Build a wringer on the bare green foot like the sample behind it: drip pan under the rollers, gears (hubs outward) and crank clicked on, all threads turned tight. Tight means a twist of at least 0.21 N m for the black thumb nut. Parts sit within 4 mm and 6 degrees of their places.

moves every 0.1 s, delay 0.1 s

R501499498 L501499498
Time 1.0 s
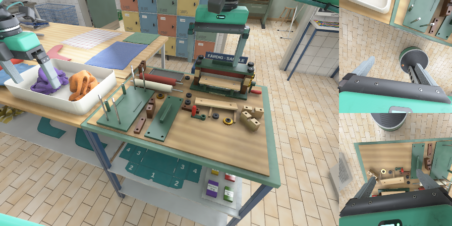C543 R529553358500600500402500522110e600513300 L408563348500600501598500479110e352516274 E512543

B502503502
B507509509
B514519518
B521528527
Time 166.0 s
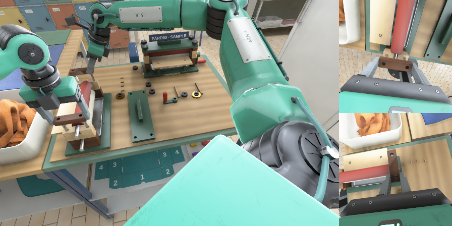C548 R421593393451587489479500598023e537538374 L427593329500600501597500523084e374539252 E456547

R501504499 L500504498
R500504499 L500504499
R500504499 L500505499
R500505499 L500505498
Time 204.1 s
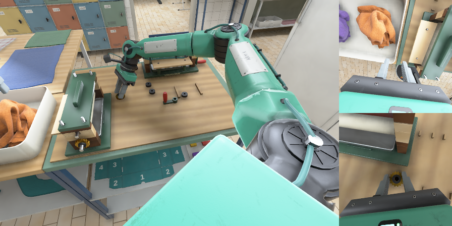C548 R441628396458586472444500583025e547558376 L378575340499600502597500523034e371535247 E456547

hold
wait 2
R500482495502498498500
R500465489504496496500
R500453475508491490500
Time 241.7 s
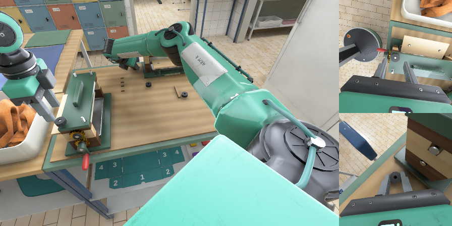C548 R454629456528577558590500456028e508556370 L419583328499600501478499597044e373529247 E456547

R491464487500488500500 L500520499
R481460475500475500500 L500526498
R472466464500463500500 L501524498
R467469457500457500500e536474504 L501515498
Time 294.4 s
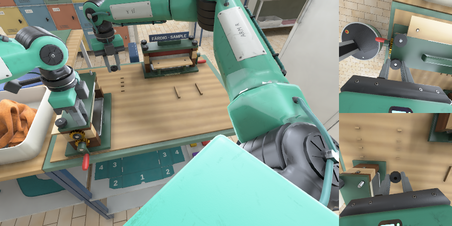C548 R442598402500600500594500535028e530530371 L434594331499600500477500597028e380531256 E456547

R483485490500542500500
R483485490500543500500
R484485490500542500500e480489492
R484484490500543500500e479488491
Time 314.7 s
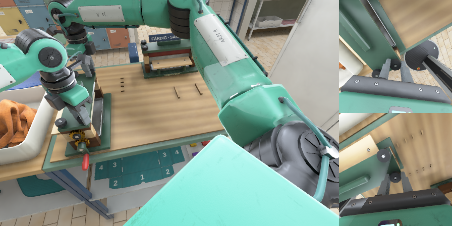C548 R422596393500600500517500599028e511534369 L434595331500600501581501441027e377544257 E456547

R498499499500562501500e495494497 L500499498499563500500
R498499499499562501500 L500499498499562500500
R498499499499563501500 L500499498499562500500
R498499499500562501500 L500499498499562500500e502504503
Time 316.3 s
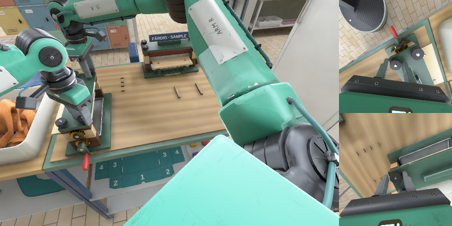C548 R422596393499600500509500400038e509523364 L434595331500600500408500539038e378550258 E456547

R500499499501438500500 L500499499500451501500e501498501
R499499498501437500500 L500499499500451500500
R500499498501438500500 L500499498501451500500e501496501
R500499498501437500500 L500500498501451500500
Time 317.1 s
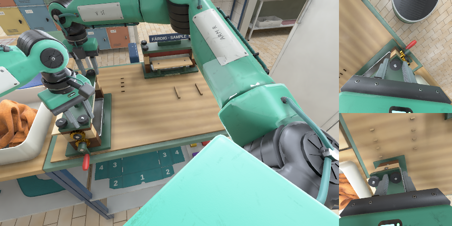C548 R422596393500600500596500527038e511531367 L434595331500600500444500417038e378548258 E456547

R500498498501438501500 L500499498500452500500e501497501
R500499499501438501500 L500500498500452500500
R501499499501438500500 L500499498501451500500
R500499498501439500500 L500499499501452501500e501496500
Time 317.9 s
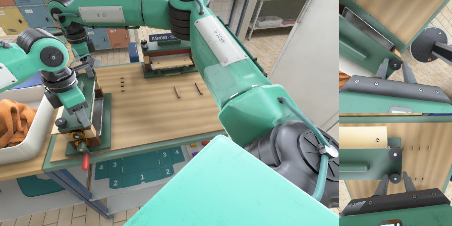C548 R421596393499600500452500588038e512536369 L434595331499600500572501431038e378544257 E456547

R500499498500438500500 L500499499500451500500
R500499498501438500500 L500499499501451500500
R500499498501437500500e496504499 L500499498501451500500e501496500
R500498498501437500500 L500499498500451500500
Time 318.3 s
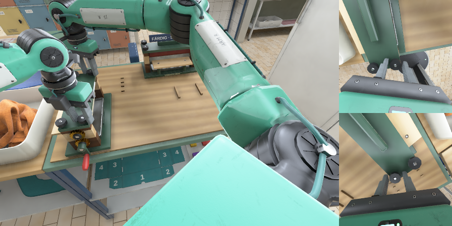C548 R422596393499600500402499519038e512539370 L434595331499600500600501493038e378542257 E456547

R500498498501438500500 L500499498500451500500
R500499498501438500500 L500499499500452500500e501495500
R500499499501442500462 L500499499501455500462
R500498499501463500500 L500499499501471501500
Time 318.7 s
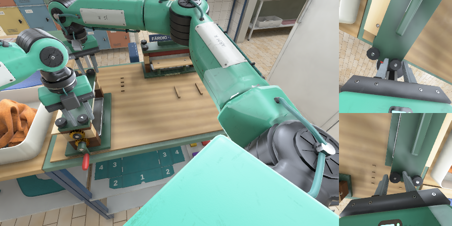C548 R422596393499600500424499435038e512540370 L434595331500600500581500559038e378539257 E456547

R501499498500486500500 L500499498500489500500
hold
hold
hold
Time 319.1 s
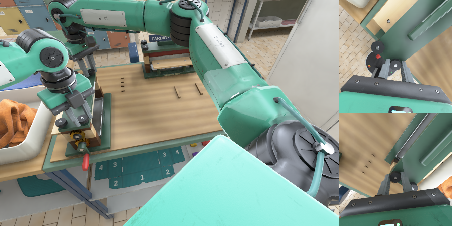C548 R422596393499600500449499414028e513541370 L434595331500600500563500578029e379538257 E456547

hold
R500499498500525500500 L500499498500523500500
R500499498499549500500 L500499498500546500500e500507502
R500499498499560500500 L500499498500557500500
R500499498499561500500e495495497 L500499498500558500500e500508503
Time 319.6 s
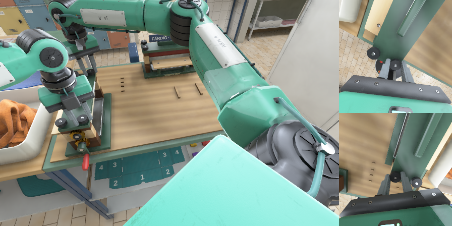C548 R422596393499600500417500444028e513541370 L434595331499600500589500545029e378540257 E456547

R500499497499561500500 L500499498500557500500
R499499497499562500500 L500499498499558500500e500506501
R499499497499561500500 L500499498499557500500
R499499497499561501500 L501499498499558500500
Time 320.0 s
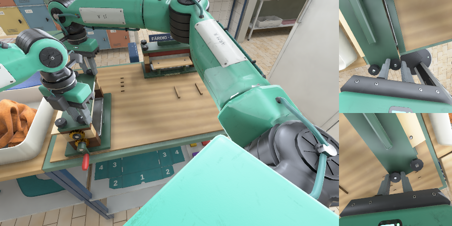C548 R422596393500600500404500529028e512538370 L434595331499600500594501465029e378542257 E456547

R498499498499560501500 L501499498500557499500e501507503
R498499498499561501500 L501499498500555499500
R498499498500561501500e494496498 L501499498499547499500
R498499498500561500500 L501499498499537499500
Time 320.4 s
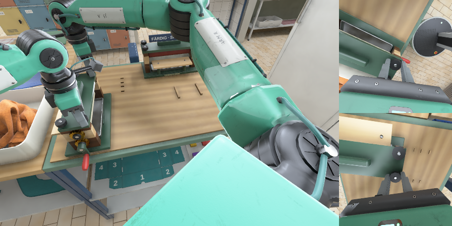C548 R422596393500600500460500592028e512537369 L434595331499600500541501409029e377545257 E456547

R498499498499561500500 L501499498499532499500
R497499499499561501500e494495497 L501499498499531499500
R497500499500561501500 L501499498499531499500
R498500499500561500500 L501499498499531499500e501500501
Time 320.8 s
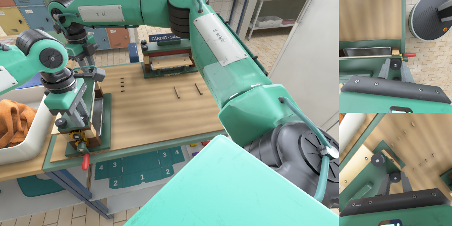C548 R422596393500600500545500589028e511534369 L434595331499600501495501400029e377547258 E456547

R499500498500562500500 L500499498499531500500
R499500498499561500500 L500499498499531500500
R499500498499561501500e493494497 L500499498499531500500
R499500498499559501500 L500499498499530500500
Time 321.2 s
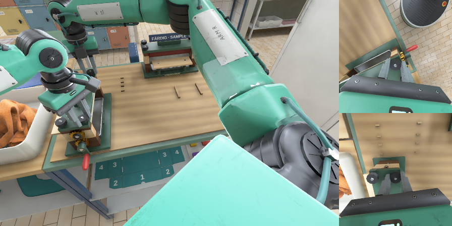C548 R422596393500600500594500533027e511531368 L434595331499600501458500409029e377547258 E456547

R500499498500487500500 L500499498500494500500
hold
R500499498500474500500
L499499499
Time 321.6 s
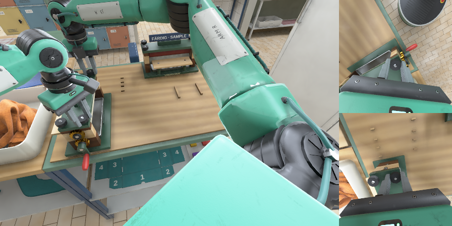C548 R422596393500600500597500522027e511530367 L434595331499600500452500412028e377548258 E456547

hold
R500499498500504500500
R500499498500521500500
R500499498500539500500
R500499498500548500500
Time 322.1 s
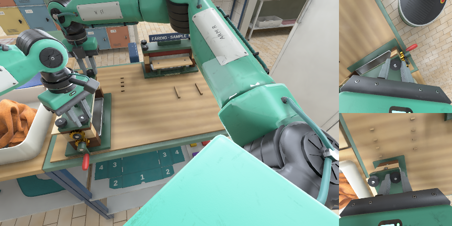C548 R422596393500600500599500511027e511530367 L434595331500600500453500412028e377548258 E456547

R500499498500551500500
R500499498500551500500
R500499498500550500500
R500499498500550500500
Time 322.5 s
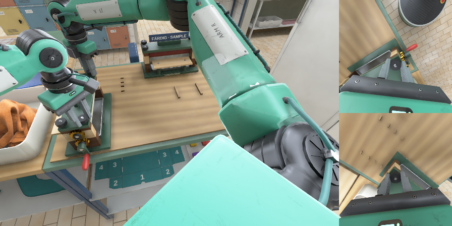C548 R422596393500600500583500444027e510528366 L434595331500600500453500412028e377548258 E456547

R500499498500550500500
R500499499500550500500e493493495
R500499499500546500511
R500499499500529500500
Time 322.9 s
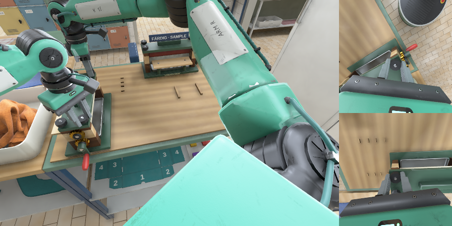C548 R422596393500600500526500403027e509525365 L434595331500600500453500412028e377548258 E456547

R500499499500506500500
R500498499500477500500
R500499498500454500500
R500499499500444500500
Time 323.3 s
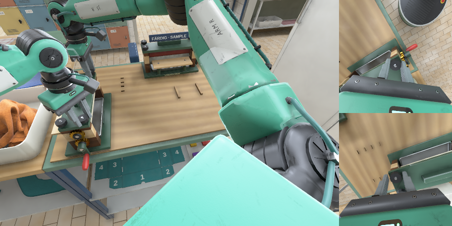C548 R422596393500600500514500401038e509524365 L434595331500600500453500412028e377548258 E456547

R500499498500442500500
R500499499501441500500
R500499498501441500500
R500499499500442500500e498507501
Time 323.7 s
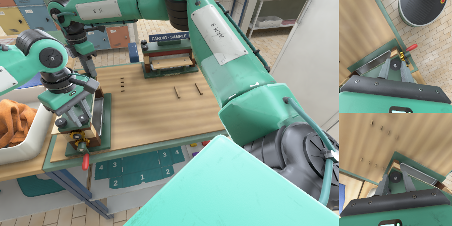C548 R422596393500600500582500443038e510528367 L434595331500600500453500412028e377548258 E456547

R500499499500442500500
R500499498500442500500
R500499498500441500500
R500499499500441500500
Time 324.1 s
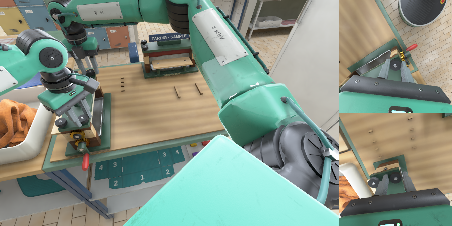C548 R422596393500600500597500522038e511531368 L434595331500600500453500412028e377548258 E456547

R500499499500441500500
R500499498500441500500
R500499498500441500500e498505500
R500499499501441501500
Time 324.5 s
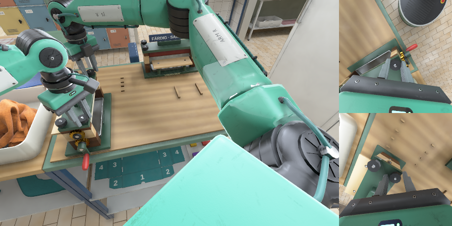C548 R422596393500600500549500587038e511534369 L434595331500600500453500412028e377548258 E456547

R500498499501448501462
R500499498500468500500
hold
hold
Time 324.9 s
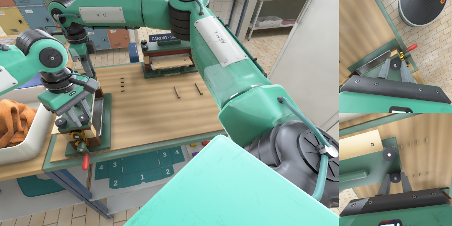C548 R422596393500600500481500598027e512536369 L434595331500600500453500412028e377548258 E456547

hold
hold
R500499499500524500500
R500499499500549500500
R500499499500560500500
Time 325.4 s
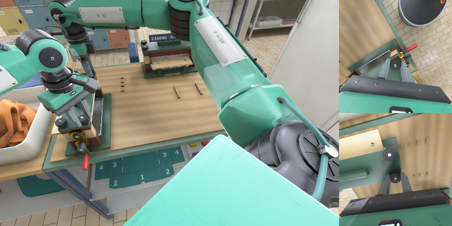C548 R422596393500600500492500600027e512536369 L434595331500600500453500412028e377548258 E456547

R500499499500559500500e495494497
R500499499500549500500
R500499499500538500500
R500499499499532500500
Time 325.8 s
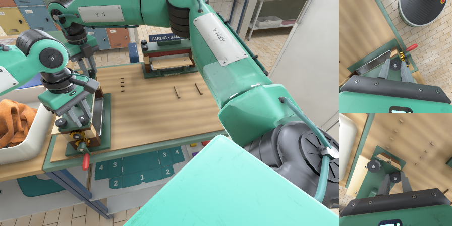C548 R422596393500600500566500575027e511533368 L434595331500600500453500412028e377548258 E456547

R500499498499531500500
R500499498500531500500
R500499498500530500500
R500499498500530500500
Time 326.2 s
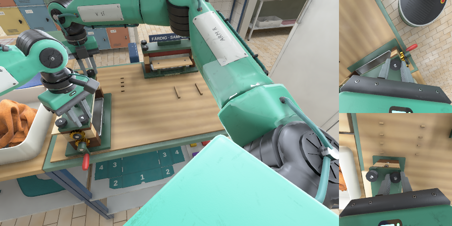C548 R422596393500600500592500538027e511532368 L434595331500600500453500412028e377548258 E456547

R500499498500531500500e495496497
R500499498500531500500
R500499498500530500500
R500499498500530500500
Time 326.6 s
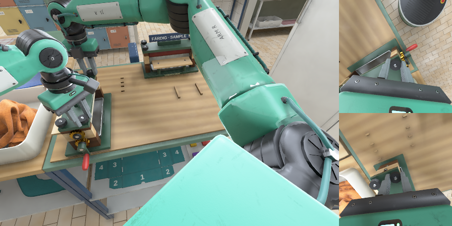C548 R422596393500600500600500495027e511530367 L434595331500600500453500412028e377548258 E456547

R500499498500530500500
R500499498500530500500
R500499498500531500500
R500499498500531501500
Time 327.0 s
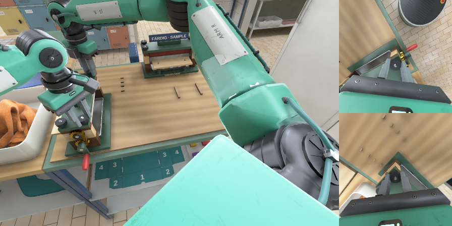C548 R422596393501600500589500454027e510529367 L434595331500600500453500412028e377548258 E456547

R500499498500530501500
R500499498500530500500e495495496
R500499498500529500500
R500499498500490500500 L500499498500500500500
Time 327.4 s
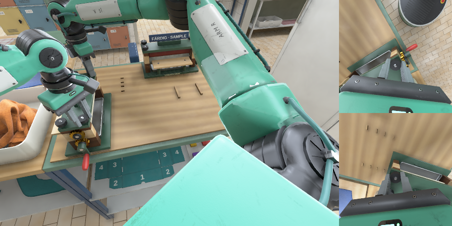C548 R422596393500600500561500421027e510527366 L434595331500600500453500412028e377548258 E456547

hold
hold
hold
hold
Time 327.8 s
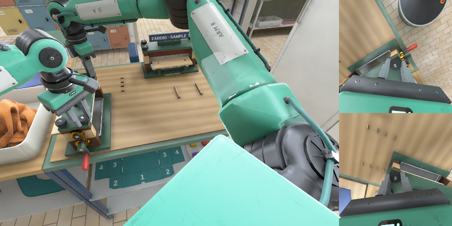C548 R422596393500600500567500426027e510527366 L434595331500600500453500412028e377548258 E456547

R500499498500512500500 L500499498500512500500
R500499498500522500500 L500499498500522500500
R500499498500519500500 L500499498500519500500
hold
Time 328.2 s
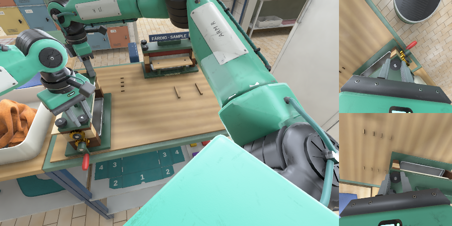C548 R422596393500600500553500415027e510526366 L434595331500600500437500422028e377548258 E456547

hold
hold
L500499498500513500500
L500499498500524500500
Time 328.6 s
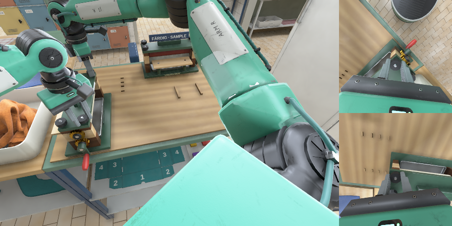C548 R422596393500600500550500414027e510526366 L434595331500600500433500426027e377549258 E456547

L500499499500519500500
L500499499500509500500
hold
hold
